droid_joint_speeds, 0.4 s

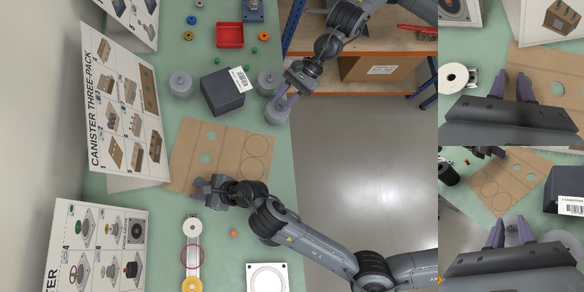R joints 71 53 -64 113 -57 -11 -89, 559 -123 94, 47 54 -69, 76 -65 0, 30. L joints 59 20 -44 64 -42 -47 -106, 784 160 18, 72 -9 -69, -11 -99 0, 26. Torso joints 328. Base. Camera 722 328 954, 1 -32 -95, -99 -11 3

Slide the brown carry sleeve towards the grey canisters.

[0.19, -0.14, 0.05, -0.11, -0.21, 0.02, 0.18, 0.74, 0.03, 0.01, 0.05, 0.04, -0.11, -0.05, 0.05, 0.63, 0.000, 0.000, 0.000, 0.000]
